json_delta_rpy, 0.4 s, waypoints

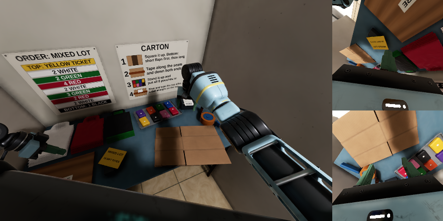R 586 -27 248, 0 0 -100, 0 100 0, 76. L 271 506 188, 25 -39 -88, 54 82 -21, 0. Base. Head 9 41. Camera 94 13 650, 74 11 -66, 15 -99 0

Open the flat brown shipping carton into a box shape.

{"right": {"position": {"x": -7.7, "y": -32.2, "z": -20.0}, "rotation": {"roll": 3.2, "pitch": -2.4, "yaw": 0.5}}, "left": {"position": {"x": -9.0, "y": -72.1, "z": -62.2}, "rotation": {"roll": 4.3, "pitch": -11.9, "yaw": -15.2}}, "base": {"forward": 0.1, "left": -0.2, "turn_left": 0.0}, "head": {"pan": 0.2, "tilt": 0.1}}
